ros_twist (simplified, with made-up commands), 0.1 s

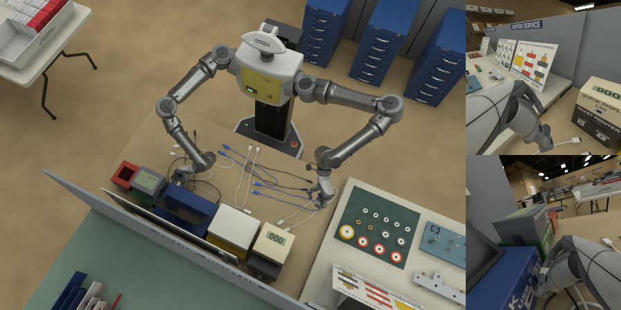R 707 -204 32, 75 0 -66, -2 -100 -2, 1, tips 18 40 122, 19 66 122, 7 49 68, -11 47 60. L 549 465 224, 46 -27 -85, -50 -87 1, 15, tips 16 -29 122, 18 -73 124, 7 -47 80, -11 -44 71. Base. Camera 1136 442 1838, -36 -23 -90, -45 89 -5

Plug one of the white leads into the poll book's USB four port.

right_twist: {linear: {x: 0.005, y: 0.000, z: -0.001}, angular: {x: 0.00, y: 0.00, z: 0.00}}
right_gripper: {position: 0.000}
right_thumb: {thumb_x: 0.000, thumb_y: 0.000, thumb_z: 0.000}
right_index: {index_x: 0.000, index_y: 0.000, index_z: 0.000}
right_middle: {middle_x: 0.000, middle_y: 0.000, middle_z: 0.000}
right_ring: {ring_x: 0.000, ring_y: 0.000, ring_z: 0.000}
left_twist: {linear: {x: 0.000, y: 0.000, z: 0.000}, angular: {x: 0.00, y: 0.00, z: 0.00}}
left_gripper: {position: 0.015}
left_thumb: {thumb_x: 0.000, thumb_y: 0.000, thumb_z: 0.000}
left_index: {index_x: 0.000, index_y: 0.000, index_z: 0.000}
left_middle: {middle_x: 0.000, middle_y: 0.000, middle_z: 0.000}
left_ring: {ring_x: 0.000, ring_y: 0.000, ring_z: 0.000}
cmd_vel: {linear: {x: 0.000, y: 0.000}, angular: {z: 0.00}}
